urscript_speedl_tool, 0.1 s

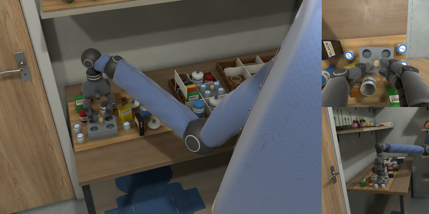R -267 912 1093, 0 100 0, -99 0 -16, 21, tips 0 -23 176, 15 21 178, -15 21 178. Base. Camera 1021, -1 63 78, 100 2 0

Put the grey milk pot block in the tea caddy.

speedl(in_tool([0.000, 0.001, 0.007, 0.00, 0.00, 0.00]), a=5)
rq_move(220)
set_thumb([0.000, 0.000, 0.000])
set_index([0.000, 0.000, 0.000])
set_middle([0.000, 0.000, 0.000])
set_base([0.000, 0.000, 0.00])
